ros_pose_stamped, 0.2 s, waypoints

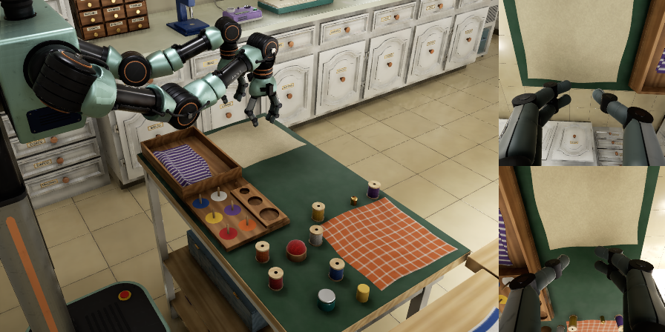R 643 -97 132, 0 0 -100, 100 -1 0, 35, tips 0 -27 146, 12 26 147, -12 26 147. L 644 97 131, 0 0 -100, -100 0 0, 30, tips 0 24 145, 12 -23 146, -12 -23 147. Base. Camera -75 -1169 827, 44 71 -56, 84 -54 -2
right_pose: {position: {x: 0.6434, y: -0.0968, z: 0.1324}, orientation: {x: 0.709, y: 0.705, z: 0.002, w: 0.000}}
right_gripper: {position: 0.0355}
right_thumb: {thumb_x: 0.0000, thumb_y: -0.0267, thumb_z: 0.1459}
right_index: {index_x: 0.0115, index_y: 0.0259, index_z: 0.1471}
right_middle: {middle_x: -0.0115, middle_y: 0.0258, middle_z: 0.1469}
left_pose: {position: {x: 0.6444, y: 0.0968, z: 0.1309}, orientation: {x: -0.707, y: 0.707, z: -0.002, w: 0.001}}
left_gripper: {position: 0.0297}
left_thumb: {thumb_x: 0.0000, thumb_y: 0.0239, thumb_z: 0.1450}
left_index: {index_x: 0.0115, index_y: -0.0227, index_z: 0.1464}
left_middle: {middle_x: -0.0115, middle_y: -0.0232, middle_z: 0.1470}
base: {forward: 0.0000, left: 0.0000, turn_left: 0.000}

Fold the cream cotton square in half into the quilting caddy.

right_pose: {position: {x: 0.6430, y: -0.0964, z: 0.1324}, orientation: {x: 0.709, y: 0.705, z: 0.003, w: 0.001}}
right_gripper: {position: 0.0357}
right_thumb: {thumb_x: 0.0000, thumb_y: -0.0275, thumb_z: 0.1451}
right_index: {index_x: 0.0115, index_y: 0.0258, index_z: 0.1471}
right_middle: {middle_x: -0.0115, middle_y: 0.0268, middle_z: 0.1466}
left_pose: {position: {x: 0.6439, y: 0.0971, z: 0.1308}, orientation: {x: -0.707, y: 0.707, z: -0.005, w: -0.001}}
left_gripper: {position: 0.0312}
left_index: {index_x: 0.0115, index_y: -0.0228, index_z: 0.1463}
left_middle: {middle_x: -0.0115, middle_y: -0.0231, middle_z: 0.1470}
base: {forward: 0.0281, left: 0.0033, turn_left: 0.002}
